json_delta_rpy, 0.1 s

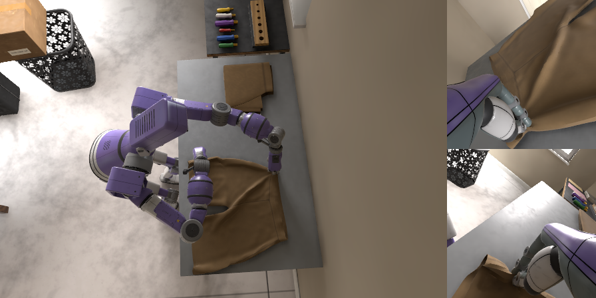R 299 55 21, 0 -1 -100, -34 94 0, 0, tips 14 39 124, 22 48 125, 3 48 124, -13 47 122. L 674 68 24, 0 0 -100, -20 98 0, 0, tips 13 -48 121, 22 -50 125, 4 -53 127, -13 -55 123. Base. Camera 544 -404 1627, -7 32 -95, 98 17 -2

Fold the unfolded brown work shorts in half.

{"right": {"position": {"x": -0.8, "y": 1.1, "z": 4.2}}, "left": {"position": {"x": 0.1, "y": 0.2, "z": 4.5}, "grip": 0.45, "thumb": {"thumb_x": -0.3, "thumb_y": 5.8, "thumb_z": -0.1}, "index": {"index_x": -0.1, "index_y": -2.5, "index_z": -0.9}, "middle": {"middle_x": 0.0, "middle_y": 0.0, "middle_z": -1.4}, "ring": {"ring_x": 1.2, "ring_y": -1.8, "ring_z": -0.5}}}
